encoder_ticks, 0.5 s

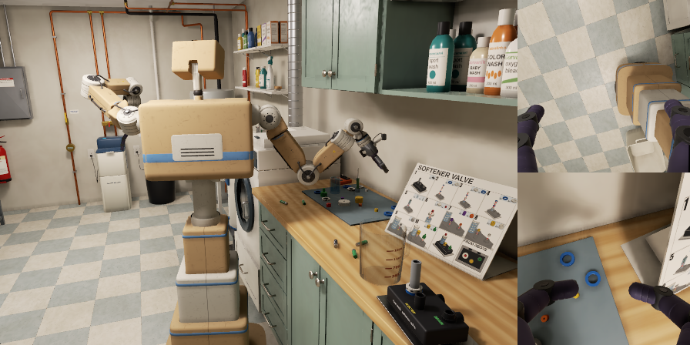R joints 2 28 97 115 -9 -107 94, -10 -764 216, -4 -59 -81, -100 7 0, 48, tips 0 -33 131, 0 32 132. L joints 132 48 -122 106 -84 26 -129, 364 367 276, 0 0 -100, 0 -100 0, 126, tips 0 75 146, 0 -74 147. Torso joints 618. Base. Camera -1568 -196 642, 97 -2 -26, -3 -100 -2
2068,2371,3151,3358,1948,829,3116,48,0,-33,131,0,32,132,3551,2595,661,3252,1093,2342,585,126,0,75,146,0,-74,147,618,0,0,2048

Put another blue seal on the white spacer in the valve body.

2054,2401,3134,3223,1957,833,3130,49,0,-33,131,0,32,132,3551,2595,661,3252,1093,2342,585,126,0,75,146,0,-74,147,618,0,0,2048
